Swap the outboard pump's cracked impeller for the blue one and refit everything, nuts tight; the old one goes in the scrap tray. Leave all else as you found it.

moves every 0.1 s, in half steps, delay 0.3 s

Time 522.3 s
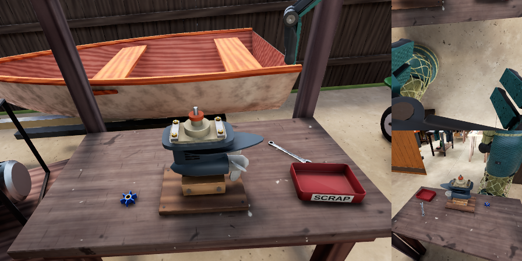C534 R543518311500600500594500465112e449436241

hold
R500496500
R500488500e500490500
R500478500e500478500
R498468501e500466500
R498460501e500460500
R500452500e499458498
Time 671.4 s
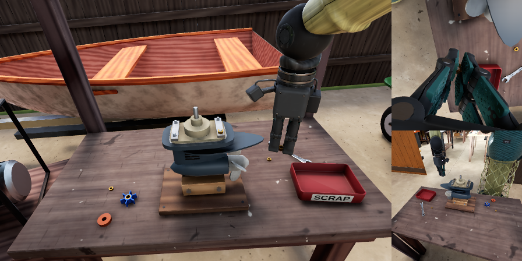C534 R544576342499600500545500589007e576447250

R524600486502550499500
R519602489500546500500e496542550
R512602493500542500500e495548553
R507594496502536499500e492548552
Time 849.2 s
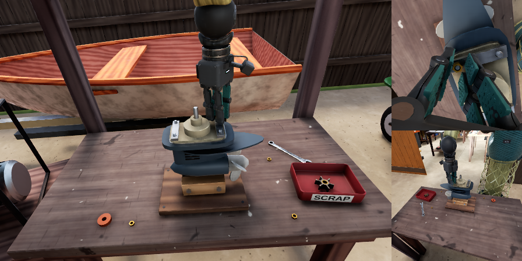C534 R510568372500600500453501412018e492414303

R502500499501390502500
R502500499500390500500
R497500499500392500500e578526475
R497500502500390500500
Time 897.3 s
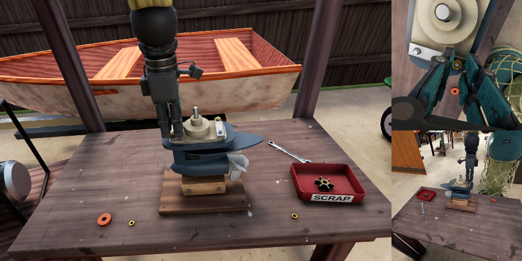C534 R480567357500600501515501401018e485405297

R500500500500390500500e587526488
R500500500500390500500
R500500500500390500500e584536487
R497500499500392500500e584542487
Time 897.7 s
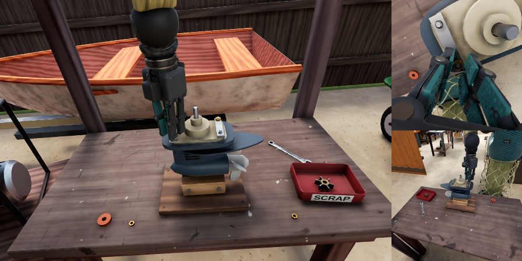C534 R480567357500600501583500444018e502409295

R498500501500390500500
R500500500500390500500e574546489
R500500500500390500500
R499500498500390500500e565548489
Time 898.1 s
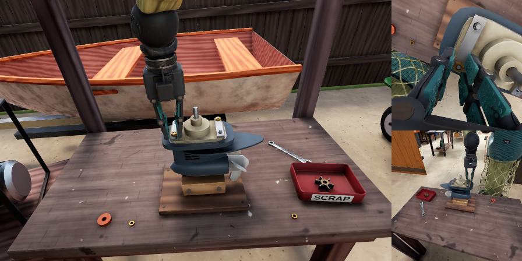C534 R480567357500600501597500524018e520416292

R497500499500390500500
R498502501500390500500e552546491
R498502501500392500500
R500506500500394500500e543544495
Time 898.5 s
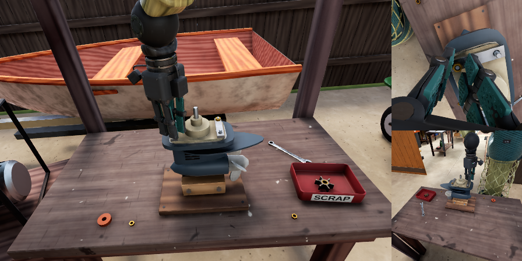C534 R480567357500600500547500588018e536426290

R501508502500396500500
R503510501500396500500e535542497
R500508500500410500500e528536496
R500506500500430500482
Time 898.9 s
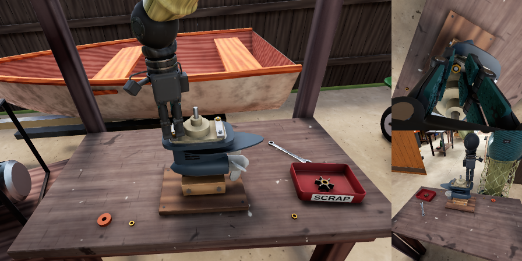C534 R481568357500600500469500595018e546436289

R499504498500460500500
R497504499500484500500
hold
R498502501500502500500
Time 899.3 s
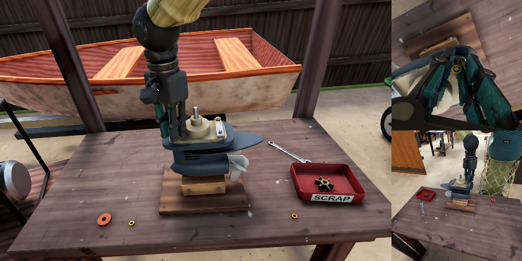C534 R481570357500600500420500560012e551443289

R498502501500522500500
R498502501500546500500
R498502501500572500500e486482503
R498502501500594500500
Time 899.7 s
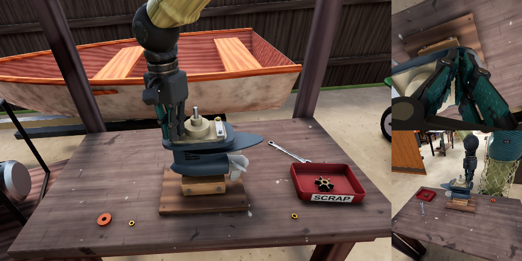C534 R481570357500600500419500559007e551443289

R498502501501606502500e472468507
R498502501500606500500
R498502501500608500500e461462508
R498502501500612500500
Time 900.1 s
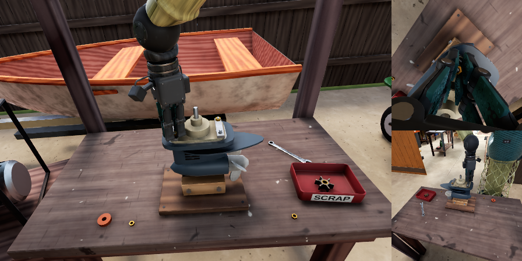C534 R481570357500600500465500594007e548439289

R498502501500612500500e451458511
R498502501500612500500
R498502501500612500500e437456514
R498502501500612500500
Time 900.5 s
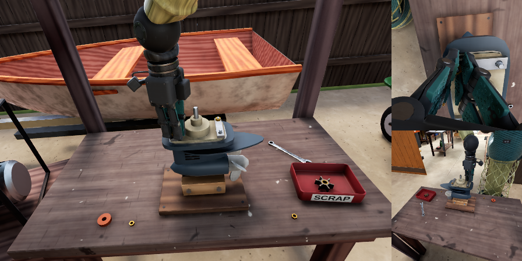C534 R481570357500600500544500590007e539431291

R498502501499612498500e425458514
R498502501499612498500
R498502501500610500500
R498502501500610500500e416464517
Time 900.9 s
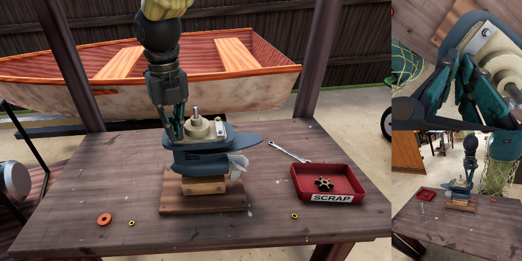C534 R481570357499600501596500527007e527421293

R498502501499610498500
R498502501500612500500e416474514
R498502501500612500500
R498502501500612500500e420484512
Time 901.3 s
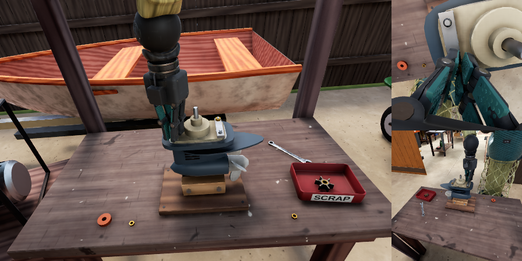C534 R481570357500600500585500447007e510413295

R498502501500612500500
R498502501500610500500e424492512
R498502501500610500500
R498502501500610500500e426498511
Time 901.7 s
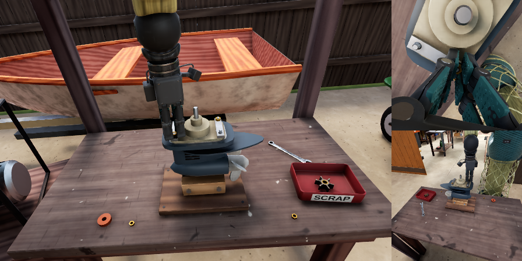C534 R481570357500600500516500401007e492408298

R498502501500610500500
R498502501499610498500e426504511
R498502501499582498500
R498502501500536500500
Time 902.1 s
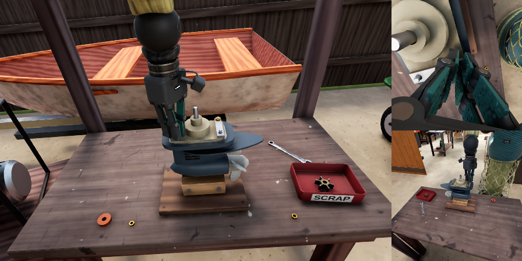C534 R481570357499600500438500421007e476407299

R498502501500508500500
hold
R498502501500500500511
hold
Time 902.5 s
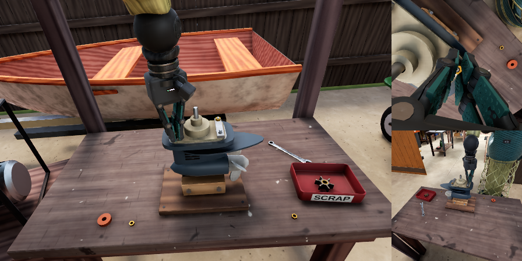C534 R481570357500600500409500459007e466407301

R498502501500498500500
hold
hold
R500500500500468500500
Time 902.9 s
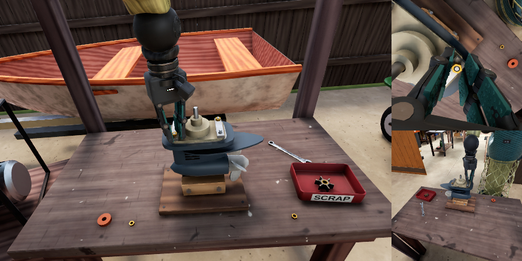C534 R481569357500600500409500459018e465407301

R497494499500424500500
R499490498500396500500
R499488498500388500500e574492484
R497492499500388500500e577498487
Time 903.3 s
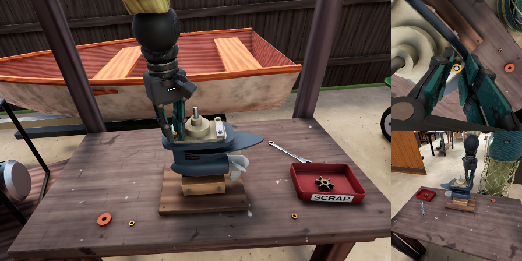C534 R481569357500600501417500445018e467407300

R497498499500390500500e578506489
R500500500500390500500
R500500500500390500500
R500500500500390500500e581518489
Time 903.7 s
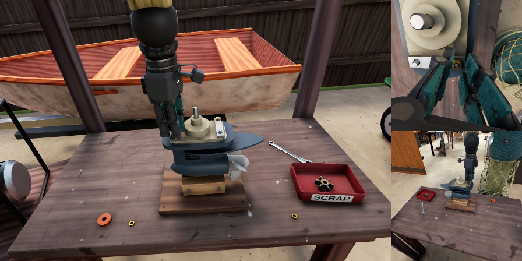C534 R480567357500600501485501401018e481405298

R499500498500392500500
R500500500500392500500e585528489
R500500500500390500500
R500500500500390500500e585538489
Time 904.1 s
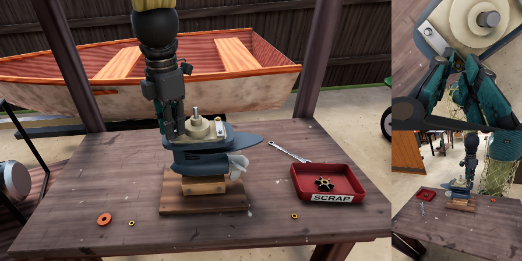C534 R480568357500600501563501423018e498408295

R497500499500390500500
R498500501500390500500e578544489
R500500500500390500500
R500500500500390500500e571548488
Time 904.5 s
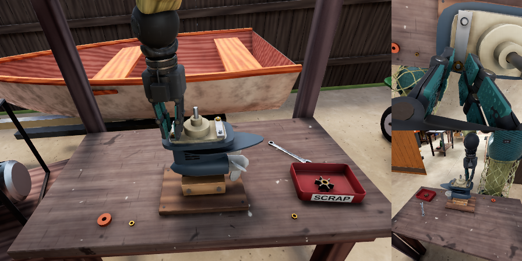C534 R480568357500600500600500495018e517415293

R499500498500390500500
R497500499500390500500e556546489
R498500501500390500500
R500502500500392500500e546546493
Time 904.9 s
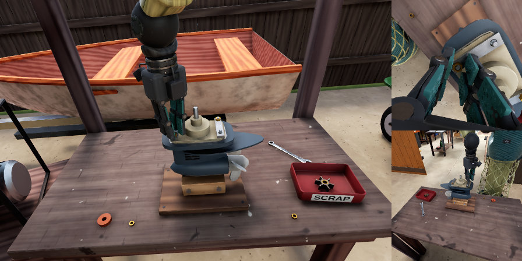C534 R481568357500600500571500571018e533424291

R500504500500394500500
R500508500500394500500e537542496
R501508502500394500500e535542497
R501508502500404500500e529536498
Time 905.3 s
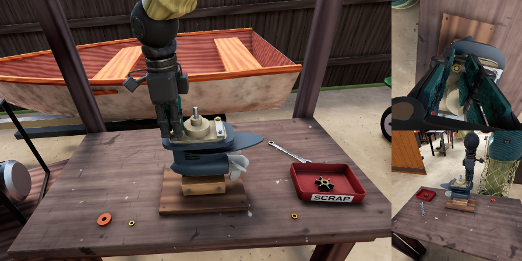C534 R481568357500600500496500600018e544434289

R500506500500424500500e520526498
R499506498500448500481
R499504498500476500500
hold
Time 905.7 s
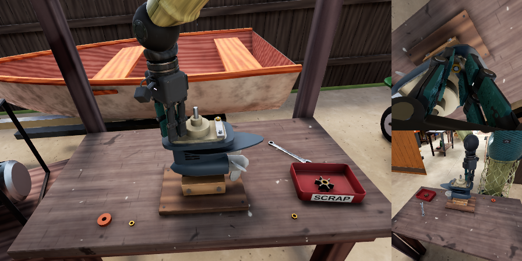C534 R481570357500600500430500571018e551443289

hold
hold
hold
R498502501500512500500
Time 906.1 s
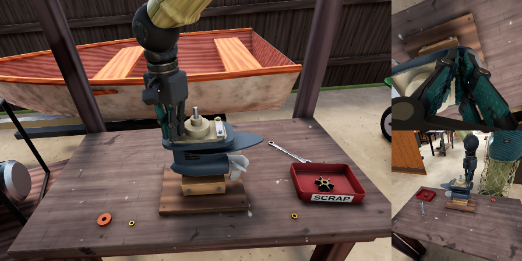C534 R481570357500600501418500558007e553445288

R498502501500534500500
R498502501500562500500
R498502501500588500500e480478504
R498502501500600500500
R498502501501606502500
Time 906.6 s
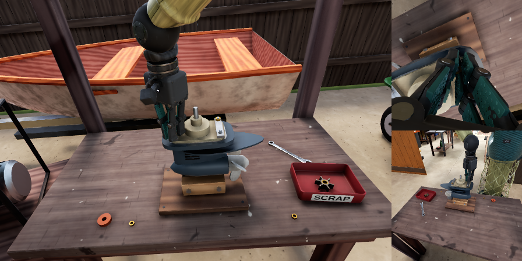C534 R481570357500600501425500566007e552444289

R498502501500608500500e466464510
R498502501500610500500
R498502501500612500500e456460511
R498502501500612500500
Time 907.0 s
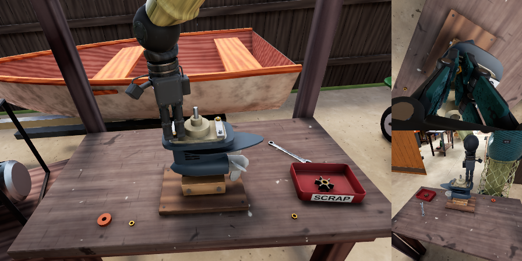C534 R481570357500600500486500599007e546437290

R498502501500612500500e442458511
R498502501500612500500
R498502501500612500500e433456515
R498504501499610498500
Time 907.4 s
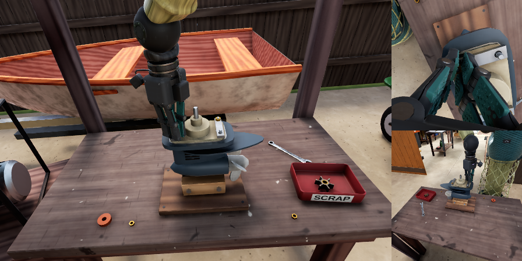C534 R481570357500600500564500577007e537429291

R498504501499610498500e422460516
R498504501500612500500
R498504501500612500500
R498504501500612500500e416470517
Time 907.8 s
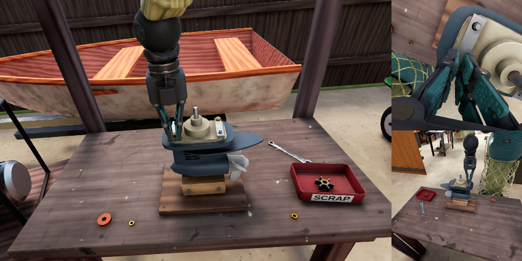C534 R481570357500600500600500504007e523419294

R498504501500610500500
R498504501500610500500
R498504501500612500500e418484513
R498504501500610500500
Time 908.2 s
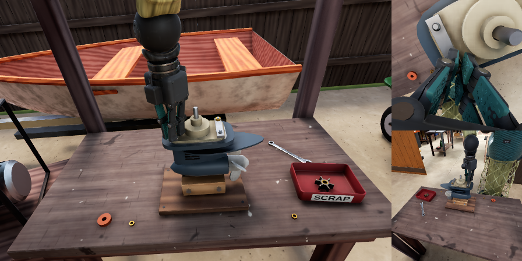C534 R481570357500600500570500429007e505412296

R498504501500612500500e424492512
R498502501500612500500
R498502501500610500500e427498513
R498502501500610500500
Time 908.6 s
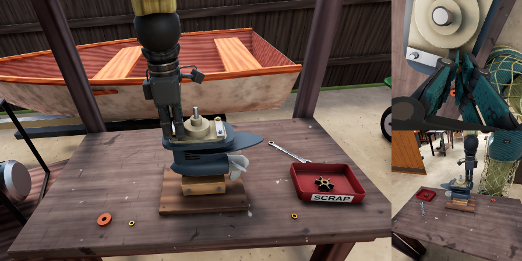C534 R481570357500600500494500400007e488408298

R498502501499596498500e433504512
R498502501499554498500
R498502501500518500500
R498502501500502500500
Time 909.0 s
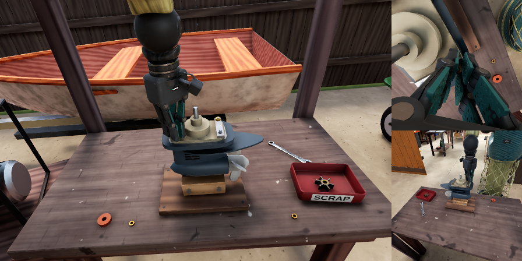C534 R481570357499600500422500438007e473407300

hold
R498502501500498500511
hold
hold
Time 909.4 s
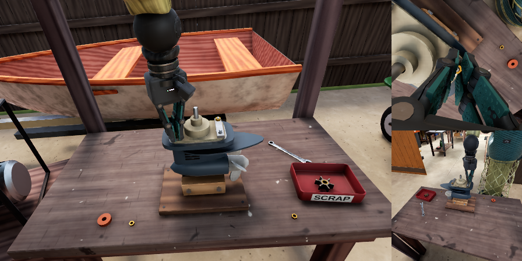C534 R481570357500600500409500459007e467407301

hold
R500502500500484500500
R497498499500442500500
R497492499500406500500
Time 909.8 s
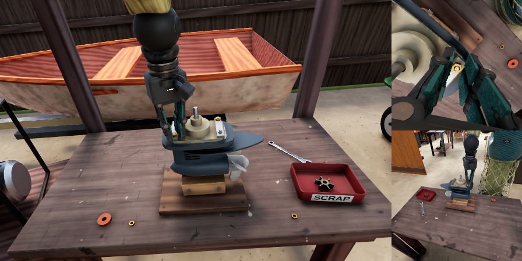C534 R481569357500600500409500459018e467407300

R499490498500390500500e571494483
R499490498500388500500e578498484
R499494498500390500500e577504487
R498498501500390500500
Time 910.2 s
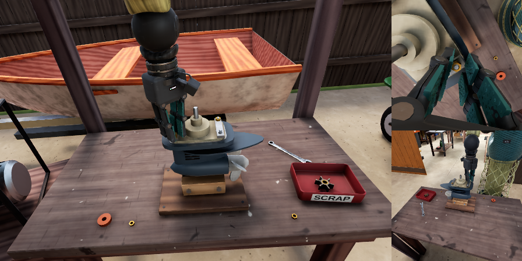C534 R481569357500600501431500428018e474406299

R498502501500390500500e579516490
R500502500500392500500
R500500500500392500500e584524487
R500500500500390500500
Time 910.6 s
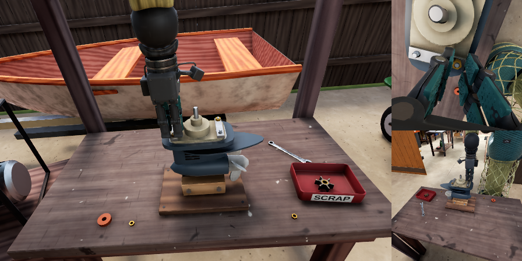C534 R480568357500600501508501400018e490406296

R500502500500390500500e585534489
R500506500500392500500
R501508502500390500500e582546491
R502510503500396500500e577548494
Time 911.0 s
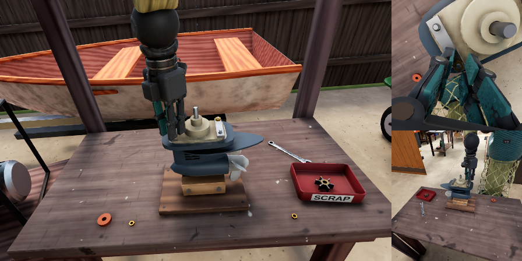C534 R480568357500600500579501439018e508411294

R503508501500416500500e559540495
R500504500500442500500e537526496
R496504497500470500500
hold
